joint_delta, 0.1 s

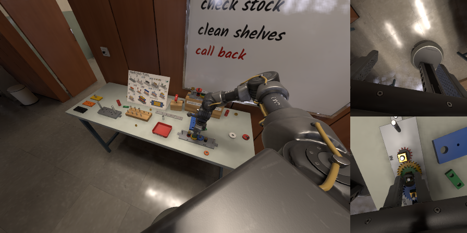R joints 83 53 -120 96 -46 -7 -91, 492 -395 77, 11 9 -99, 66 -75 0, 22. L joints -28 138 30 105 -69 37 136, 467 429 469, 0 0 -100, 0 -100 0, 110. Torso joints 905. Base. Head -28 46. Camera 122 -38 752, 61 -33 -72, -47 -88 0

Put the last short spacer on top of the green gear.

R490496500492509498496491 B500500500
